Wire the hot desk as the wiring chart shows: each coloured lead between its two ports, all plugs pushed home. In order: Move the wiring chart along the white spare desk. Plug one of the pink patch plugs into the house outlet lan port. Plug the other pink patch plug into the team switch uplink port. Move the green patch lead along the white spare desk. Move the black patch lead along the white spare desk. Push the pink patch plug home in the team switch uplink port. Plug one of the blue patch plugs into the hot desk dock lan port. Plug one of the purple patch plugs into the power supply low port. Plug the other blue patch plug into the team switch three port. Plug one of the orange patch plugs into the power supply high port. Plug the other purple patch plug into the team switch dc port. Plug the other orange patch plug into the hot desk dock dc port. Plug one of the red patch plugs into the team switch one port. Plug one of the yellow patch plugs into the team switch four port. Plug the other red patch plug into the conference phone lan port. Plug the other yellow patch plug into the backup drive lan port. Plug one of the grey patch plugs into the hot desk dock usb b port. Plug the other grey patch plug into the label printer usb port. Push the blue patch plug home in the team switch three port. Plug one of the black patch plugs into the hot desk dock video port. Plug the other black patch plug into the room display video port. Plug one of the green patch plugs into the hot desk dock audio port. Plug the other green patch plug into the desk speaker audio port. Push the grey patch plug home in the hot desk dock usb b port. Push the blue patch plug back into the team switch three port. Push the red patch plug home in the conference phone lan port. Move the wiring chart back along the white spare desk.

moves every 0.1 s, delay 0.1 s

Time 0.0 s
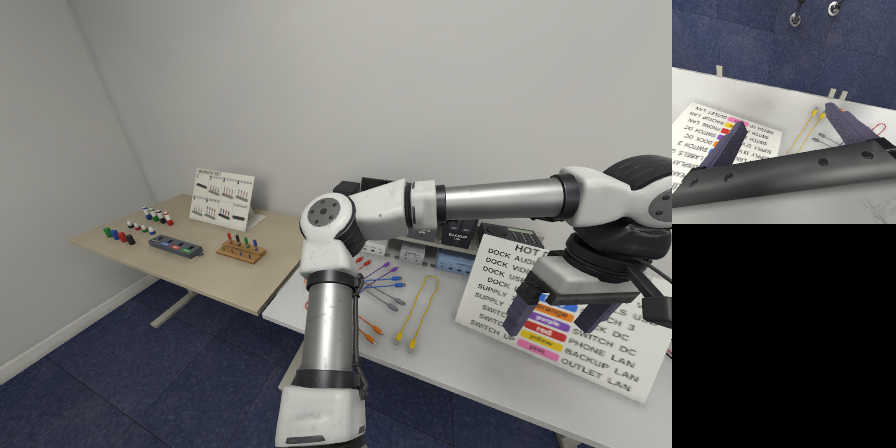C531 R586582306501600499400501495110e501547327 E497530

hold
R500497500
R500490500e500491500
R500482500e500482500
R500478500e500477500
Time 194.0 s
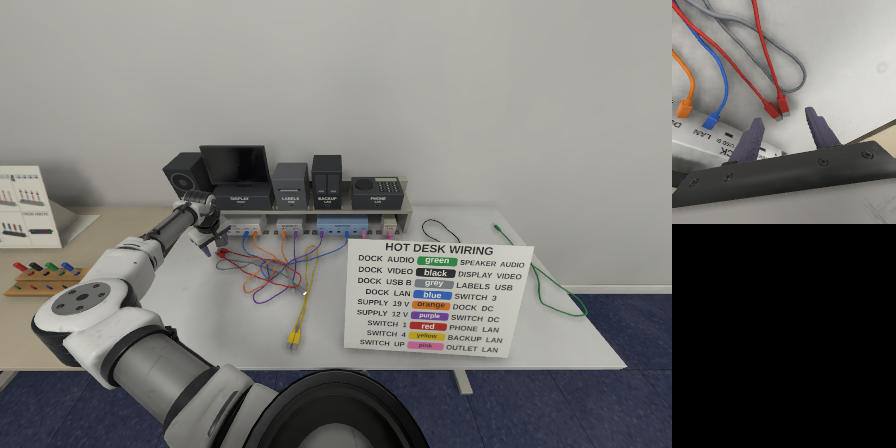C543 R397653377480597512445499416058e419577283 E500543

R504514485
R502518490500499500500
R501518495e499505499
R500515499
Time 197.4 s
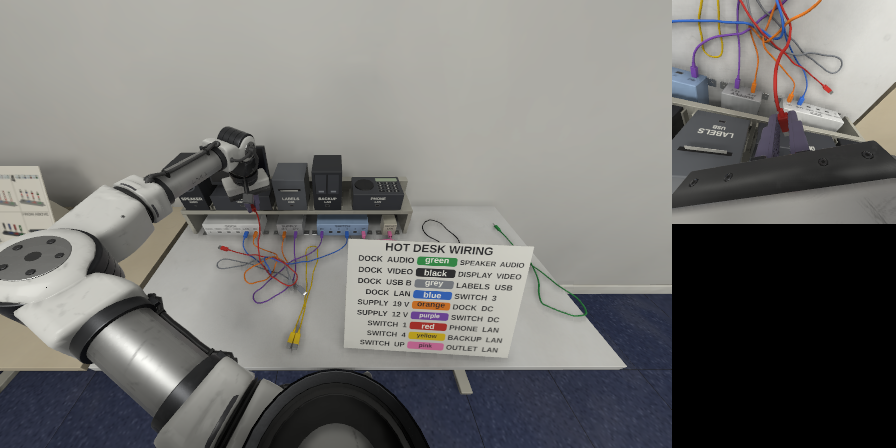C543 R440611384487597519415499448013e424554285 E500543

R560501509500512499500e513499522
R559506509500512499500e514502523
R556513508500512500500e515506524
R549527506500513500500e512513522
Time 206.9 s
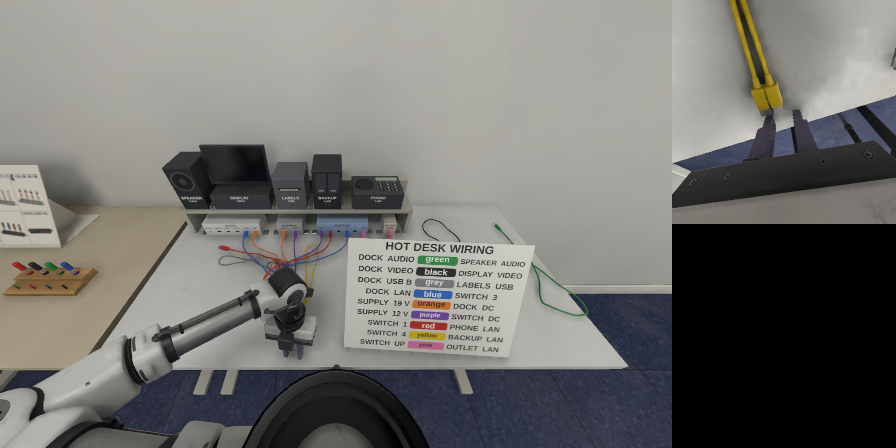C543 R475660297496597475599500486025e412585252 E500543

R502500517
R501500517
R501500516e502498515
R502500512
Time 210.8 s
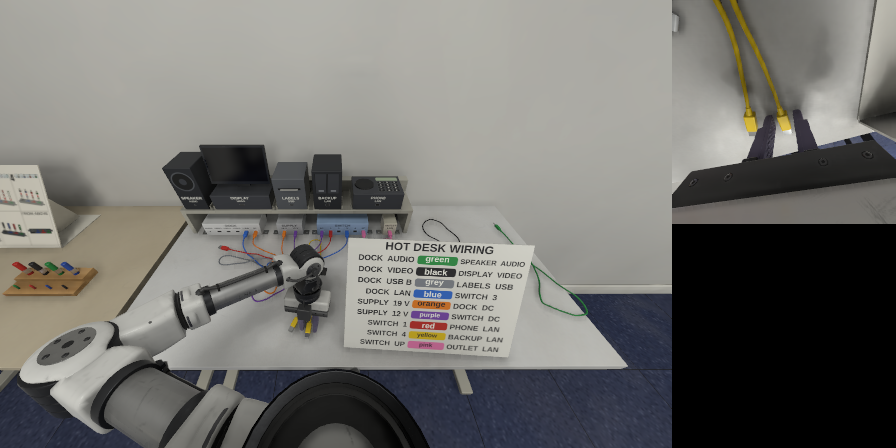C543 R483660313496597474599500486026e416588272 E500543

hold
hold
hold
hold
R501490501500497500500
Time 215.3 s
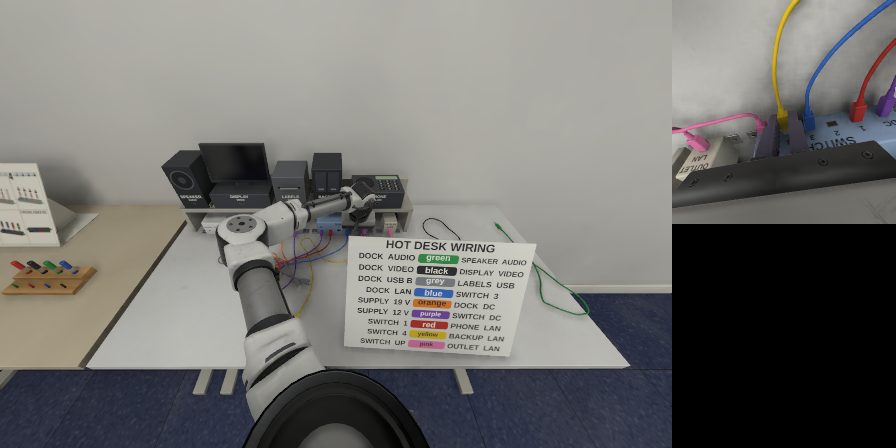C543 R520656399499597523400499499013e456582324 E500543

hold
hold
R501500503
R500500505
R500500508
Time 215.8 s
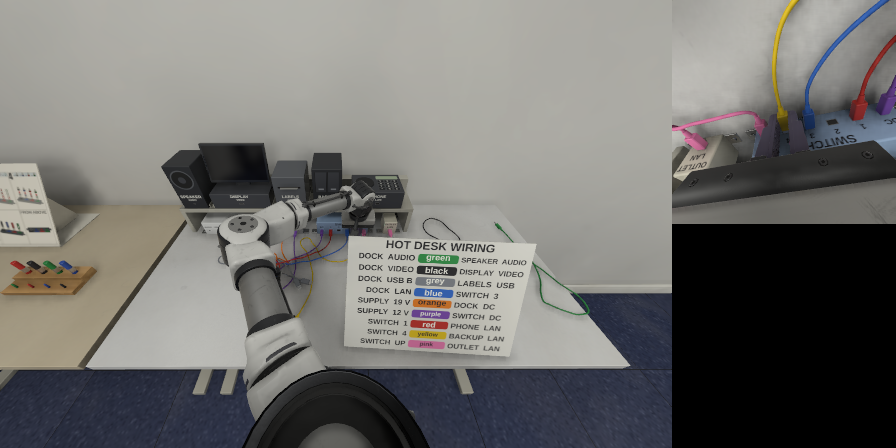C543 R520656400499597522400499499013e457582325 E500543

R500500511
R500501512
R500501509
R500501509
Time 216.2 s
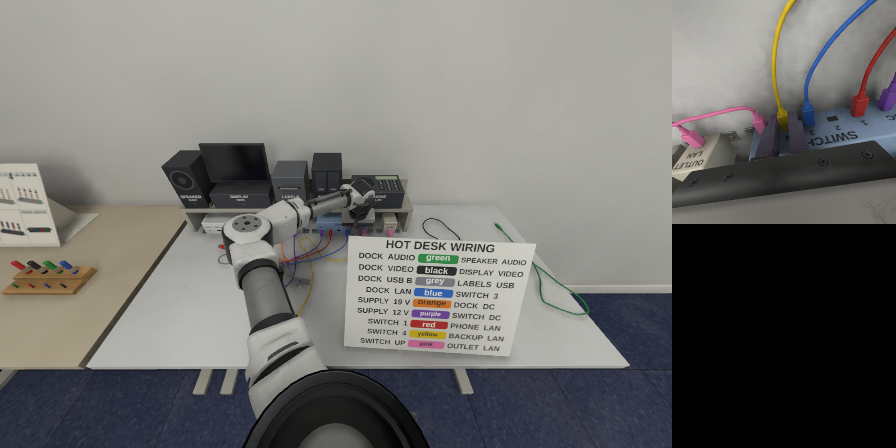C543 R520656402499598521400499499013e458583326 E500543

R500501508
R500501505
R500501503
R500501500
R500501499
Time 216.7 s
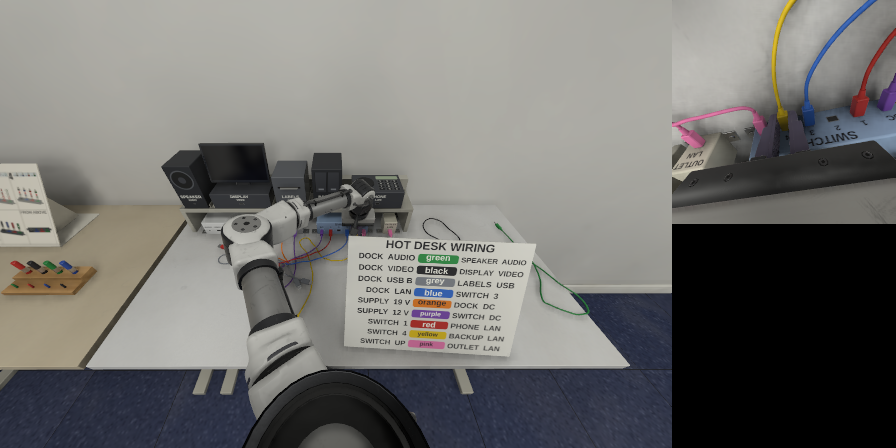C543 R520656402499598522400499499013e458583325 E500543

hold
hold
R501500500500500500512
hold
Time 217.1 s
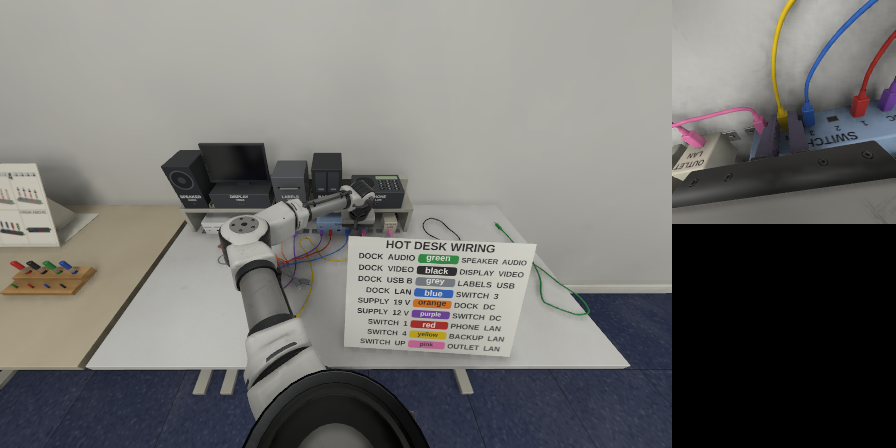C543 R520656401499597523400499499013e457583325 E500543

hold
R500500500
hold
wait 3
R500488498e499490499
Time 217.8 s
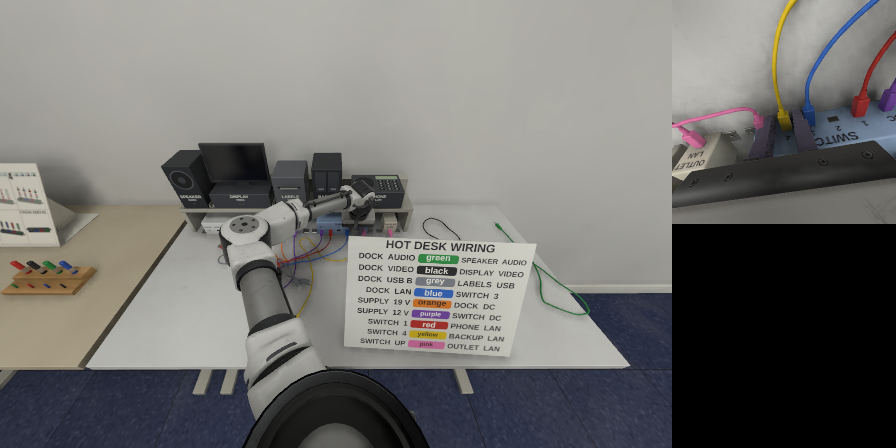C543 R520656401499597523400499499025e457583325 E500543

R498474495500499500500e495482497
R489461492501496500500e487473493
R478459489501492500500e480477487
R462468490501488500500e474484481
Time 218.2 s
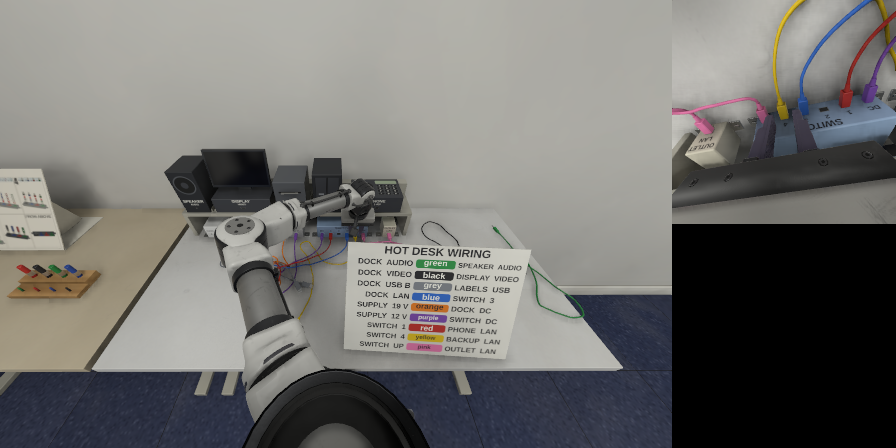C543 R518651400499597524400499497025e454581323 E500543

R451481492501485500500e471489477
R444491494501484500500e471492476
R442496494501484500500e473495476
R441501495501483501500e475498477
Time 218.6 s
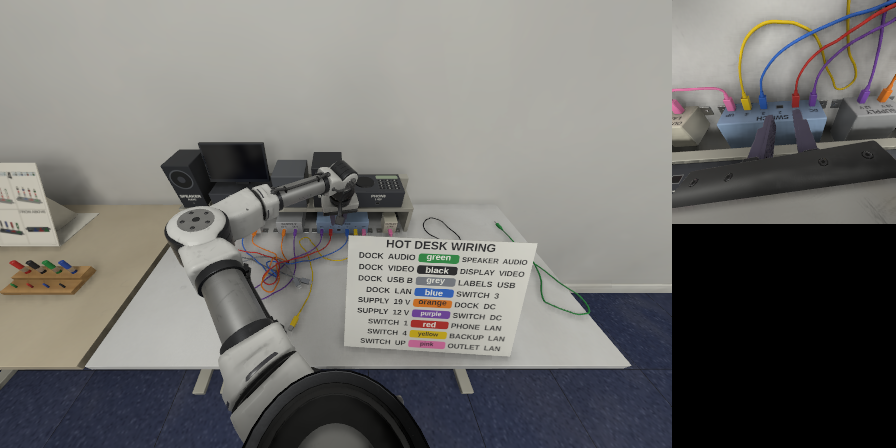C543 R499636396493597525403499477025e443570314 E500543

R441501497501483501500e478498478
R442500497502484501500e481497478
R442501496502484501500e482500478
R442499497501484501500e484499480
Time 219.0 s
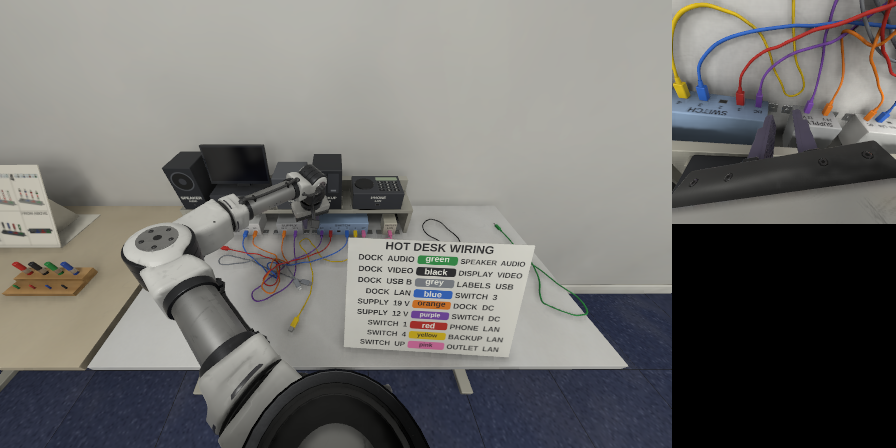C543 R475637394487596525411499454025e433570304 E500543

R442499497501484501500e487498482
R442501496501484502500e488500483
R442500496502484502500e490501484
R442499496502484502500e491499486
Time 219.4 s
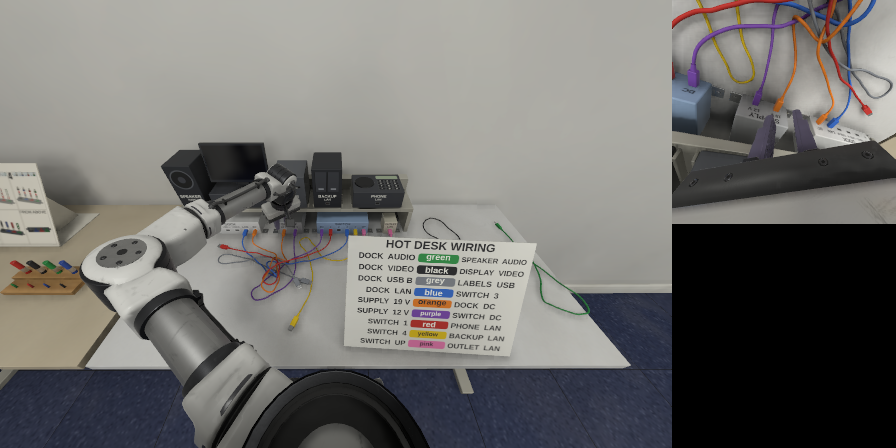C543 R450637392479595522424499435025e427570296 E500543

R442501495501484502500e493502489
R442498496501484502500e494500491
R442502494501484501500e496503493
R442503495501484502500e497504496
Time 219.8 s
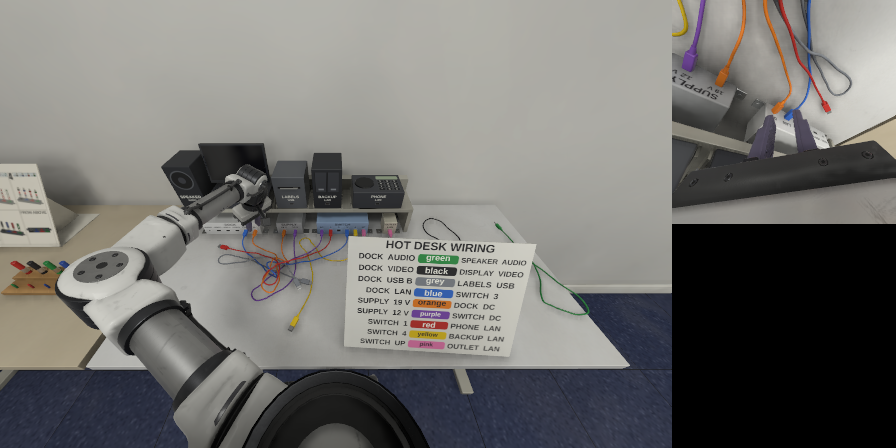C543 R426637390472594519442499419025e424570291 E500543

R445507495501484502500e499507500
R455515496501486502500e501509503
R465525496500488501500e502516506
R478524499500492501500
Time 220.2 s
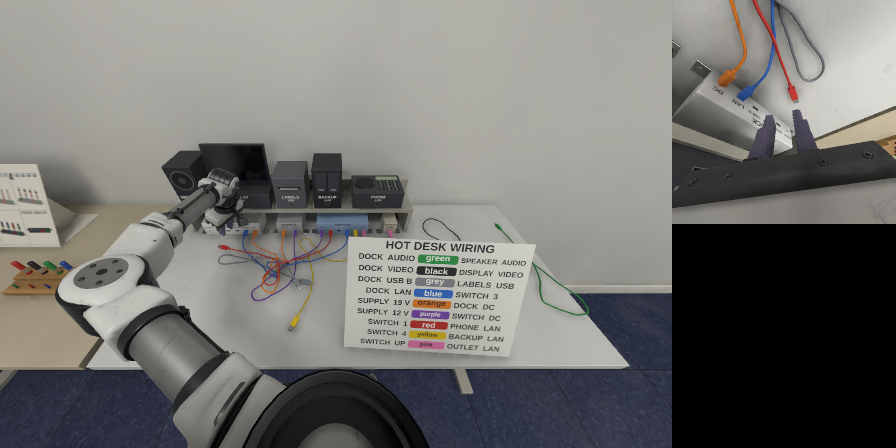C543 R402641388466593512463499407025e424574292 E500543

R487519500501495501500
R494513500501497501500
hold
hold
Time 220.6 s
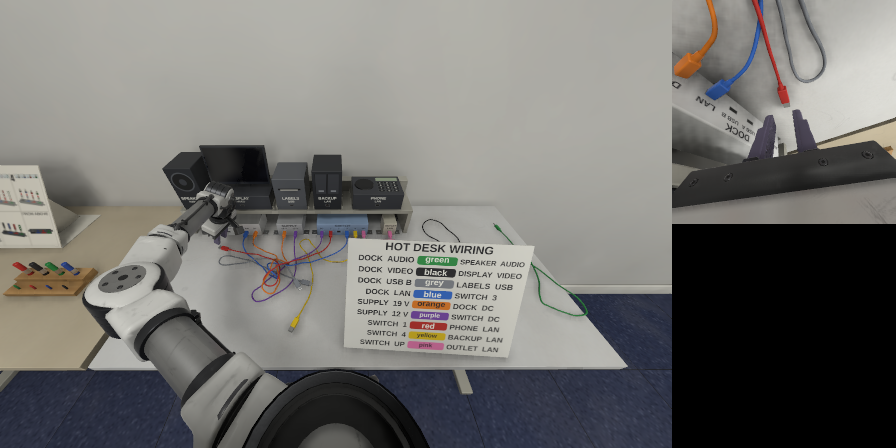C543 R397650388465593510470499405025e424580293 E500543

hold
hold
R503508498499500498500
R505516496499500497500
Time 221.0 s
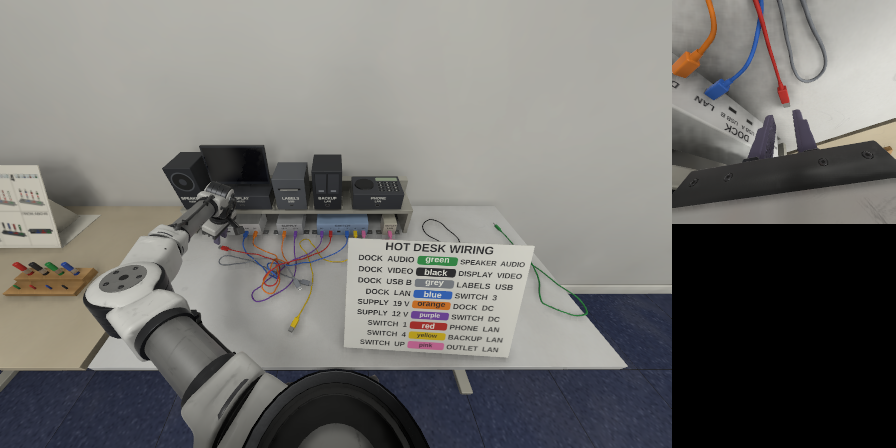C543 R397650388465593510470499404025e424580293 E500543

R505522496499500497500
R503522497499499497500
R502518498
R501513499
